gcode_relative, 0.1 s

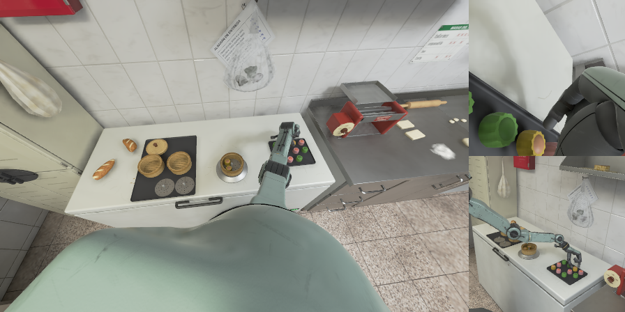R 866 -27 45, 10 -46 -88, 97 22 -1, 25, tips 19 26 148, 20 87 150, 8 53 89, -13 49 79. Base. Head 26 56. Camera 95 31 847, 50 25 -83, 44 -90 0

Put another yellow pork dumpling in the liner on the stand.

G91 G1 X0.6 Y0.3 Z-1.8 A0.0 B0.0 C0.0 S25.7
